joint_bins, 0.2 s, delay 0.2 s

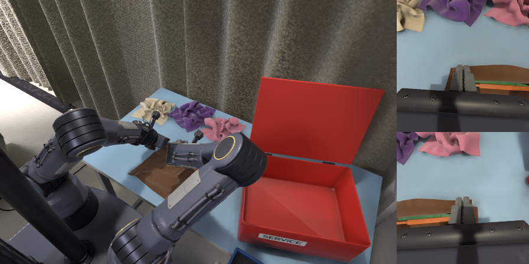R joints 14 40 38 127 -115 51 108, 479 -118 65, 64 -1 -77, 0 -100 2, 2. L joints -77 62 -64 123 -67 -14 106, 474 63 66, 62 2 -78, 1 -100 -1, 2. Torso joints 515. Base. Camera -55 -451 868, 58 38 -72, 55 -84 0

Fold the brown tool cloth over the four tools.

128 134 127 136 109 141 144 2 118 149 122 136 148 113 126 2 128 128 128 128
